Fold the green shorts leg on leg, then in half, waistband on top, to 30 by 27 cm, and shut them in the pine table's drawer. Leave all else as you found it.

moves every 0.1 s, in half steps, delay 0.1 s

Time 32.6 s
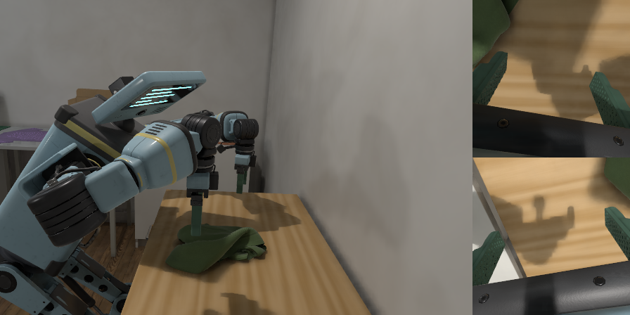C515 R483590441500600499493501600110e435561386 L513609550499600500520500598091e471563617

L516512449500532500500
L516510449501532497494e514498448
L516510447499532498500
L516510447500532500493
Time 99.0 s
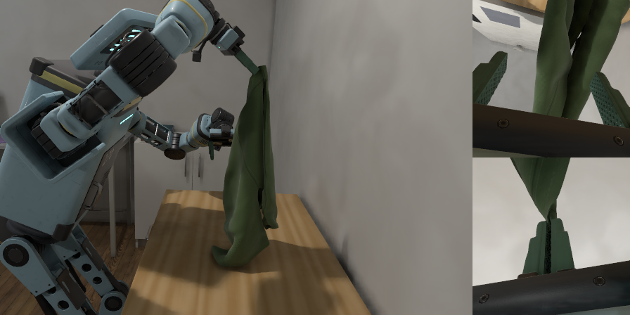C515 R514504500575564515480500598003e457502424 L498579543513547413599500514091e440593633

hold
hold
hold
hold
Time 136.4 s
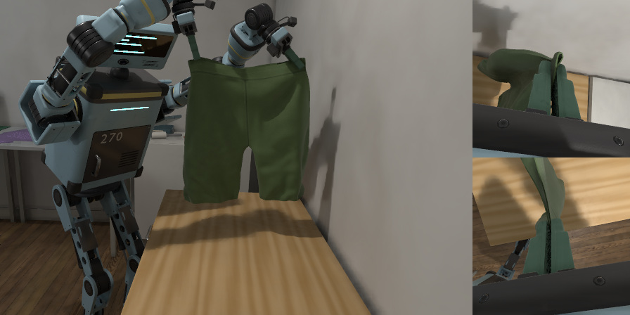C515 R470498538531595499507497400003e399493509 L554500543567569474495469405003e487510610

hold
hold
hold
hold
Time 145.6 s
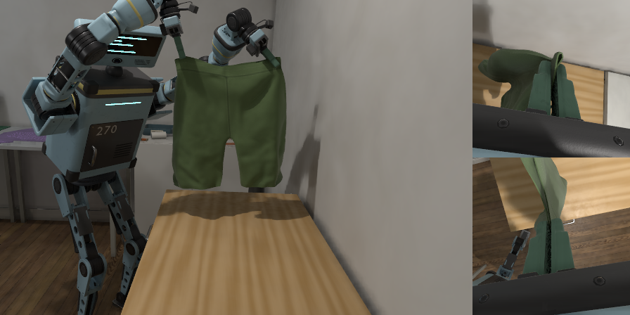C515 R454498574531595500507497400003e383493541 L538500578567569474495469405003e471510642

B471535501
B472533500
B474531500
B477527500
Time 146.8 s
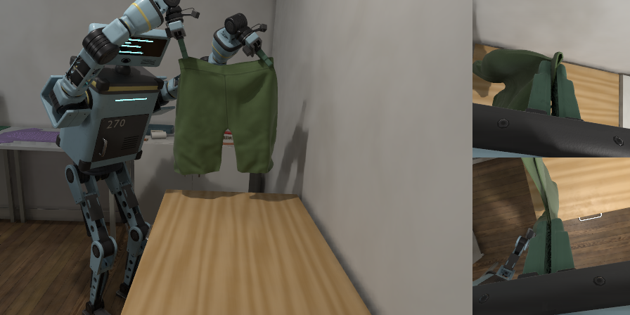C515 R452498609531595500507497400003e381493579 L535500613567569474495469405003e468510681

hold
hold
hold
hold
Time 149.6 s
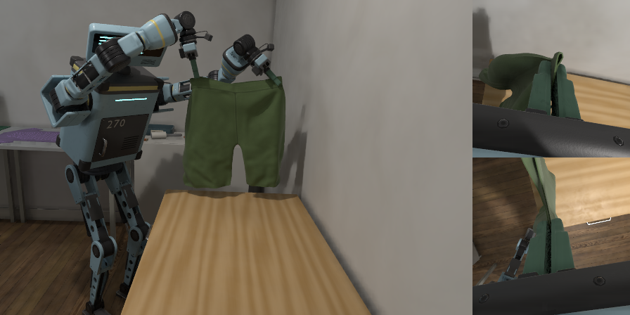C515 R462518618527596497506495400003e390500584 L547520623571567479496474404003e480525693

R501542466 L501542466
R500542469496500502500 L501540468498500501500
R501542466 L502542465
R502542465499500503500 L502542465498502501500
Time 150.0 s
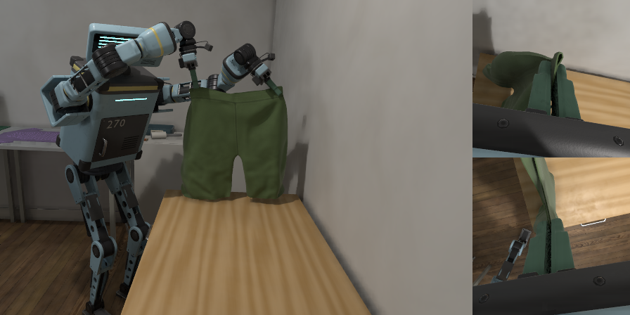C515 R463528611525597495506494400003e389505576 L547529615570568478496473404003e480529688

R502542465497500504500 L502544465
R501542466 L501542468499500503500
R499542467498500501500 L501542468
R500540469498502501500 L501538468
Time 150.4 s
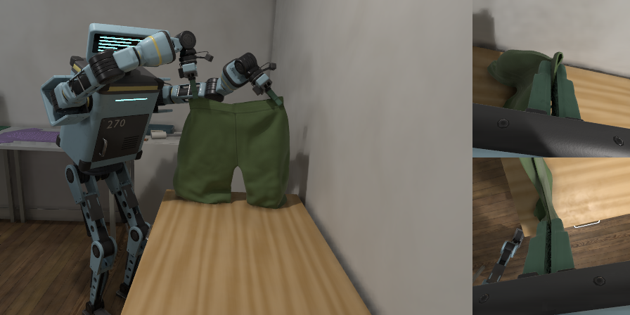C515 R463537603524597494506493400003e388510570 L548539608568569477496472404003e478533683

R501524479 L501524479
R501506493499500503500
R499498503 L499500503498502501500
hold
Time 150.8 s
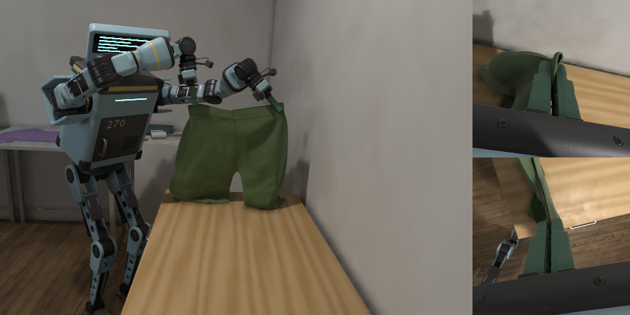C515 R464541599523597493506492400003e388514567 L548543604568569477496472404003e477535679

L500500500500500500500
hold
L500498500
hold
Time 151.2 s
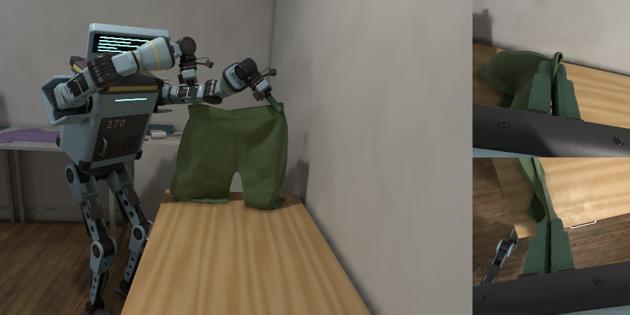C515 R463541599523597493506492400003e388513567 L548544604568569476495472404003e477535680

hold
hold
B501499500
B505494500
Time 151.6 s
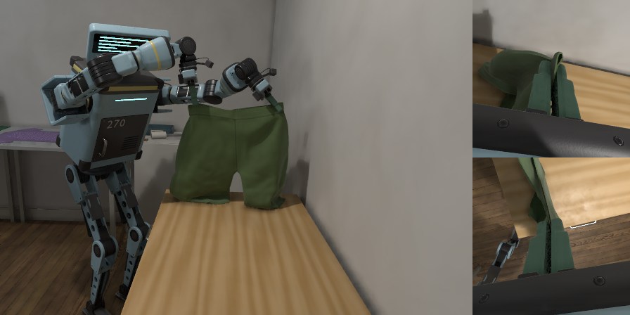C515 R463541599523597493506492401003e388513567 L548543604568569476495472404003e477535680

B511487500
B517480500
B522474500
B525470500
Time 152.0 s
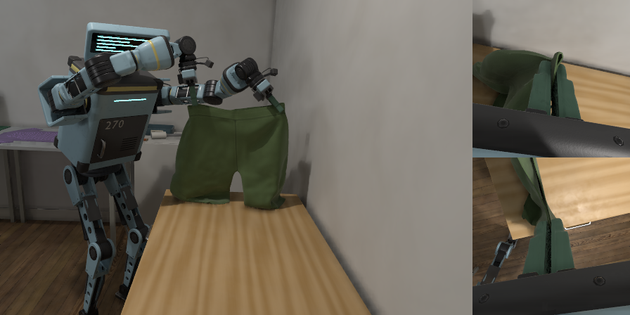C515 R464541591523597493506491401003e388513561 L549543596568569476495471404003e477535673

B525470500
B522474500
B517479500
B511486500
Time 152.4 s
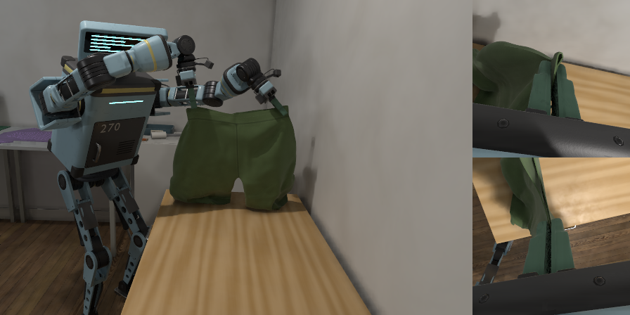C515 R465542574522597493505492400003e389513544 L550544579568569476495472404003e479535657

hold
hold
hold
hold
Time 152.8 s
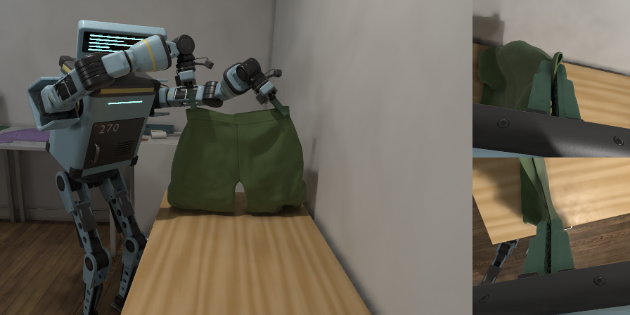C515 R465541572523597493506492400003e389513539 L550543577568569476496472404003e479535652

hold
hold
hold
hold
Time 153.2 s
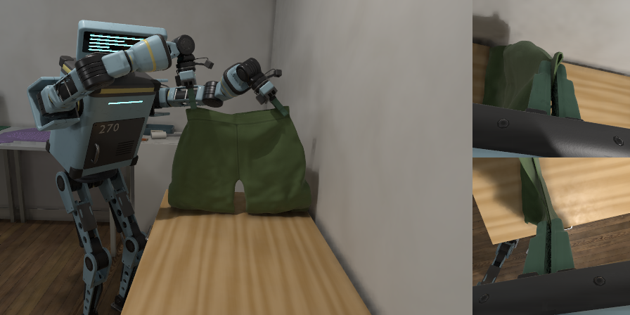C515 R465541572523597493506492400003e389513540 L550544576568569476495472404003e479535652

hold
hold
hold
hold
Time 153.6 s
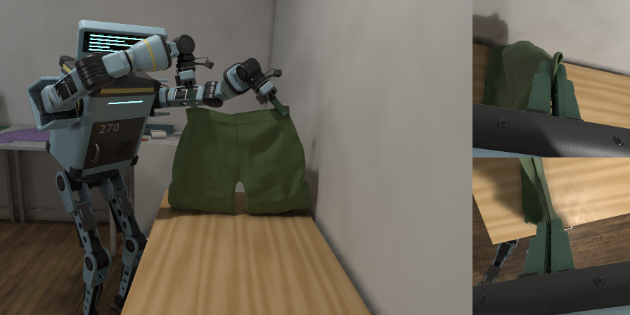C515 R465541572523597493506492400003e389513540 L550544576568569476495472404003e479535652

hold
hold
hold
hold
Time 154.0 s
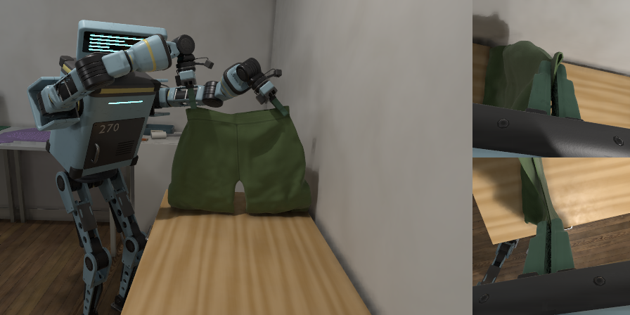C515 R465541572523597493506492401003e389513540 L550543576568569476495472404003e479535652

hold
hold
hold
hold
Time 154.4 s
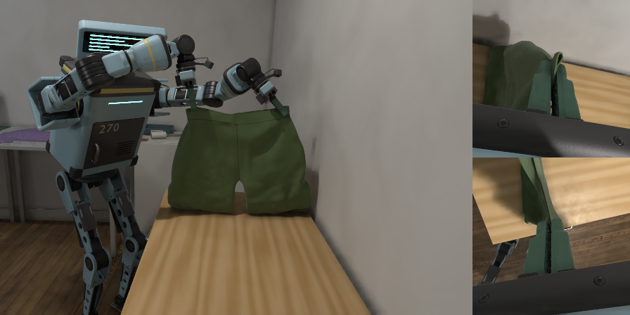C515 R465541572523597493506492401003e389513540 L550543576568569476495472404003e479535652

hold
hold
hold
hold
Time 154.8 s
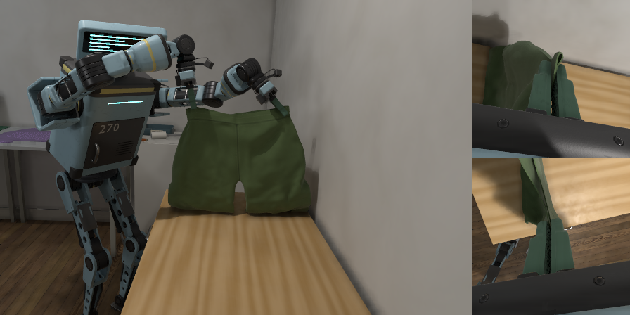C515 R465541572523597493506492401003e389513540 L550544576568569476495472404003e479535652

hold
hold
hold
hold
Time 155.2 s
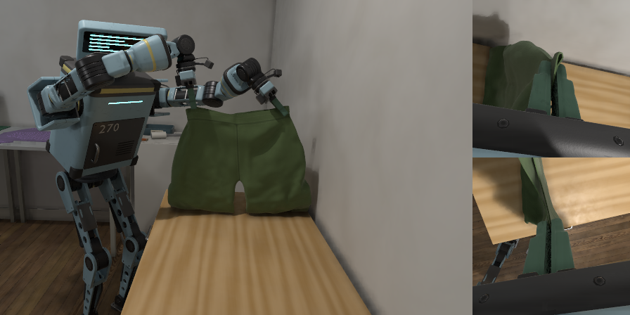C515 R465541572523597493506492401003e389513540 L550544576568569476495472404003e479535652

hold
hold
hold
hold
hold
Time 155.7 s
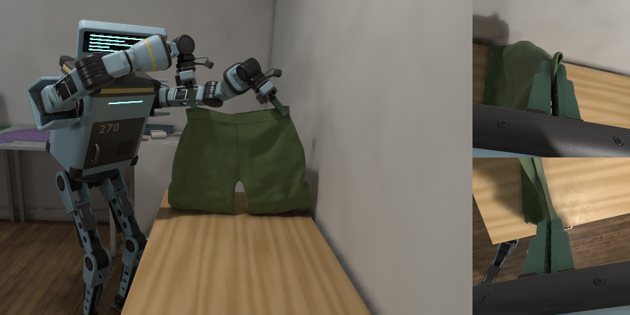C515 R465541572523597493506492401003e389513540 L550544576568569476495472404003e479535652

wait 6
R495522496 L495522496
R493544490 L493544490
R492554488501500502500 L494554488501500502500
R492550488 L492550488501500502500
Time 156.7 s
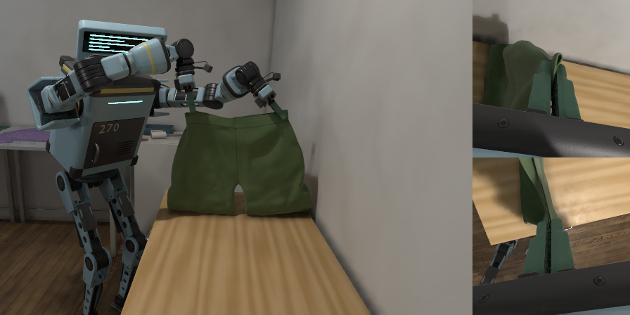C515 R464546571523597493506492401003e389516537 L549548575568569476495472404003e479538653

R491550491501500502500 L490550489
R490550489501500502500 L493552490501500502500
R490552489501500502500 L492552488
R492552488501500502500 L492552488501500502500
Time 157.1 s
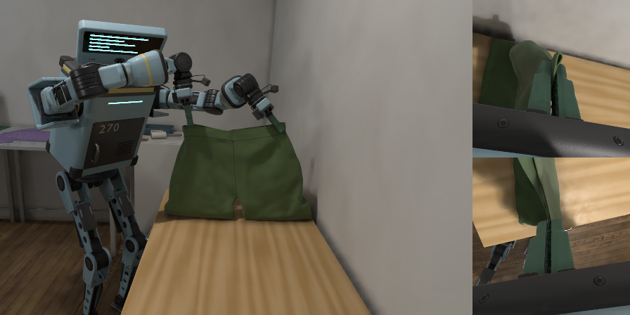C515 R463558569521597494506492400003e387522532 L547560573567571477496472404003e480545653

R492552488 L493552490
R491548491501500502500 L493546490
R493530495 L495530494501500502500
hold
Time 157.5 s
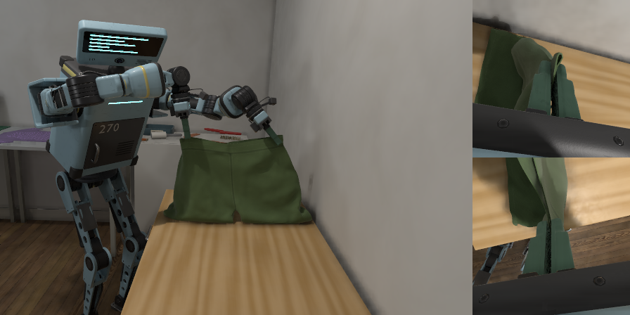C515 R461569566520598494506493400003e385528528 L545571571566571477496472404003e480551652

hold
hold
hold
hold
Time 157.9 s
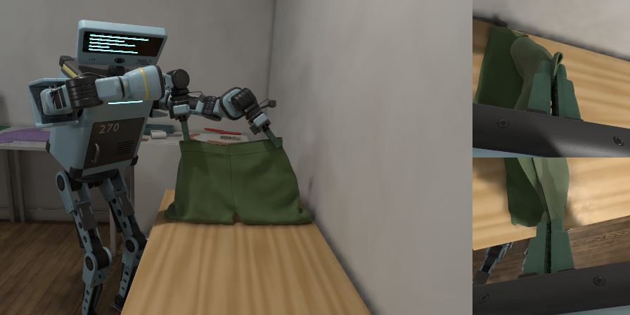C515 R461570566520598494506493400003e385529528 L545572570566572477497473404003e479551652

B502497500
B507491500
B513483499
B519476499
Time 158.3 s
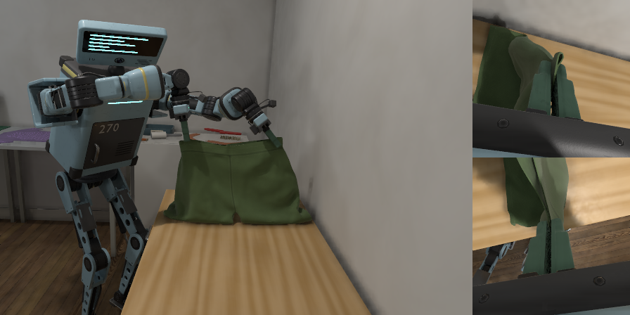C515 R461570565520598494506493400003e385529526 L545572569566572477497473404003e479551650

B523472499
B525470499
B525469499
B523472500
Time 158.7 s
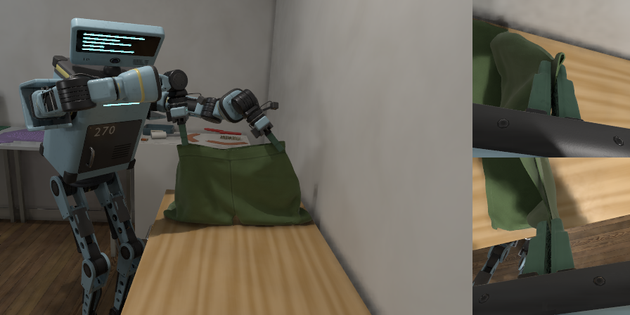C515 R461570548520598494505493400003e386529511 L545572553565572477496473404003e480551634

B519476500
B513482499
B507490499
hold
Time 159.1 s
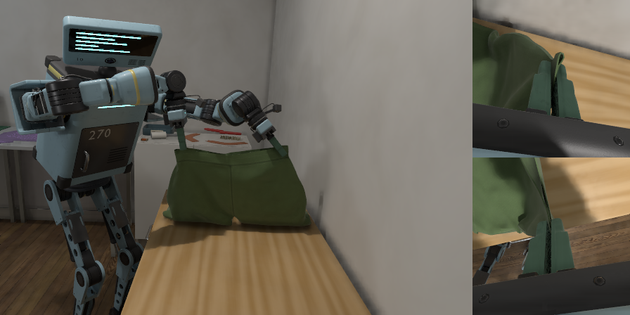C515 R462570534520598495505494400003e386529497 L546573538565572477496473404003e480551620

hold
hold
hold
hold
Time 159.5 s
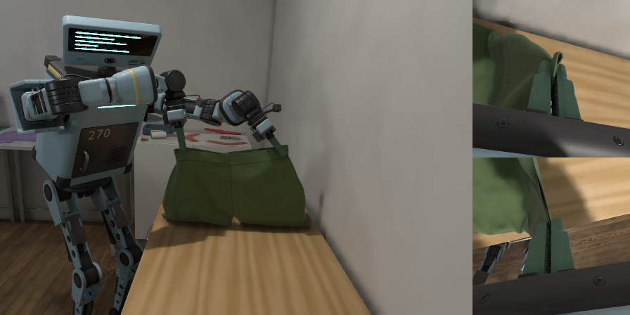C515 R461570534520598494505493400003e386529496 L546572538565572477496473404003e480551619

hold
hold
hold
hold
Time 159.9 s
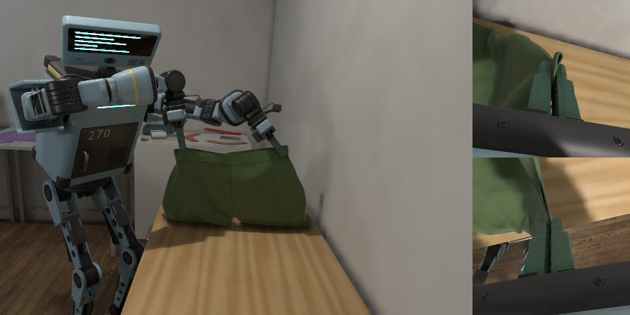C515 R461570534520598494505493400003e386529496 L546572538565572477496473404003e480551619

hold
hold
hold
hold
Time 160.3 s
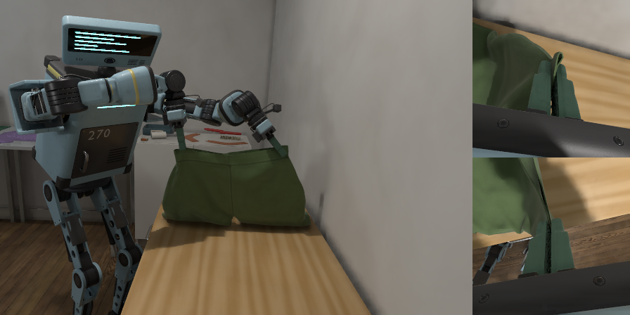C515 R461570534520598494505493400003e386529496 L546572538565572477496473404003e480551619

hold
hold
hold
hold
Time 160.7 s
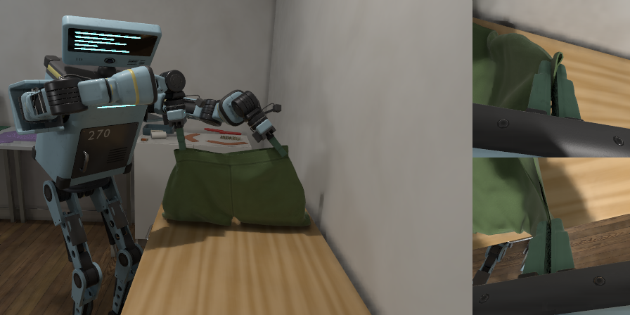C515 R461570534520598494505493400003e386529496 L546572538565572477496473404003e480551619

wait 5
R500502500 L500504500
R499520498 L499520498
R498540496501500502500 L498540496
R497550495 L499550494501500502500
R496550493 L499550494
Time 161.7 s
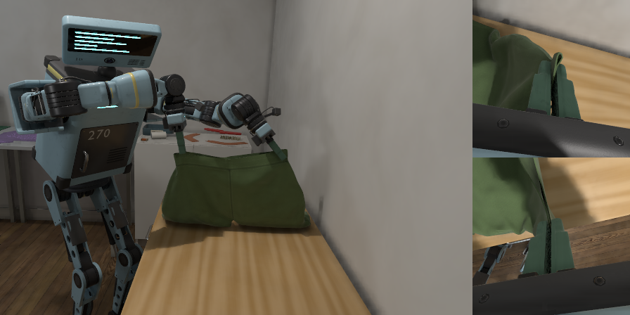C515 R461575533520598495505494400003e386531496 L545577537565572477496473404003e480554619

R497548495499500503500 L497548495
R495548496 L497548495501500502500
R498548496 L500548496
R497550495501500502500 L500550496
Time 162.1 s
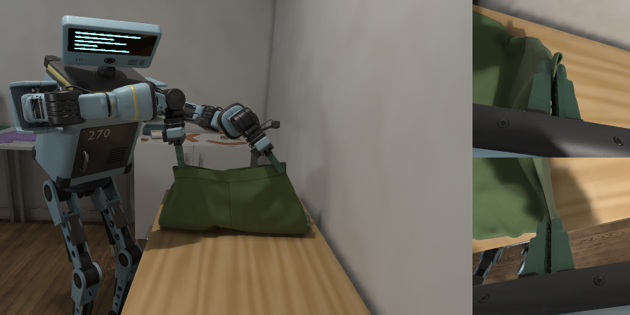C515 R461585532518598494505493400003e385537494 L545588536564573477496473404003e479559618

R497550495 L500550496
R497550495 L498548496501500502500
R497548495 L497548495
R497544495501500502500 L499544494
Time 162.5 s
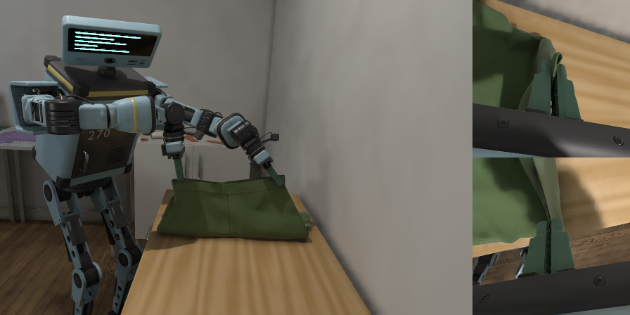C515 R460597531517598495505494400003e385543493 L545599535564574478497474404003e478563617

R496528497 L498528496
L500508500
hold
hold
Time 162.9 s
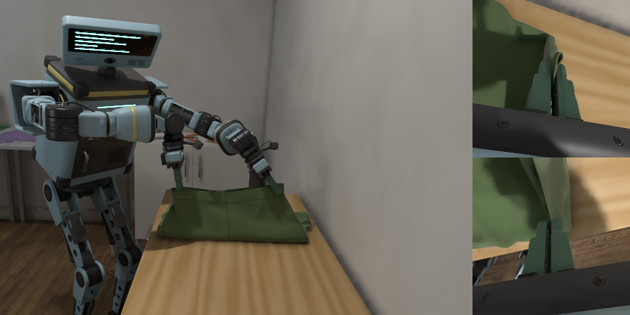C515 R460603530517598495506494400003e385546493 L544605534563574478497474404003e476566616

R500500500
hold
B502498500
B507492500
